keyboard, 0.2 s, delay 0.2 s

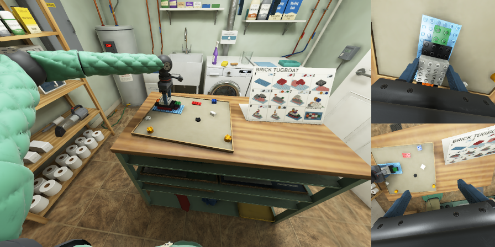R 264 -17 622, 0 100 0, 100 0 -8, 110. L -113 392 685, 0 100 0, -22 0 -98, 62. Camera 470, 0 65 76, 100 0 0

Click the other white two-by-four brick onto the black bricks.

R> f1 w1 L> r4 w1 z11
